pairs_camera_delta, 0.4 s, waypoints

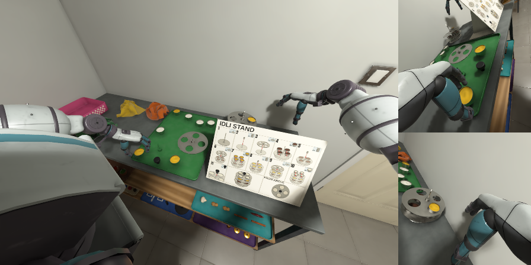R 501 -114 753, -6 57 82, -27 -80 54, 119, tips 21 -14 152, 30 130 154, 6 130 154. L -338 104 741, 0 72 69, -90 30 -32, 67, tips 22 -15 153, 34 -102 155, 9 -101 154. Base. Head 42 43. Camera 629, 0 -73 -69

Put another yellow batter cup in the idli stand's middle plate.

R: position x=+0 y=+0 z=+0 thumb thumb_x=+0 thumb_y=+0 thumb_z=+0 index index_x=+0 index_y=+0 index_z=+0 middle middle_x=+0 middle_y=+0 middle_z=+0 | L: position x=+0 y=+0 z=+0 grip=-18 thumb thumb_x=+0 thumb_y=-11 thumb_z=+0 index index_x=+0 index_y=+11 index_z=+0 middle middle_x=+0 middle_y=+9 middle_z=+0 | base forward=+0 left=+0 turn_left=+0.0 | head pan=+0.0 tilt=-0.1
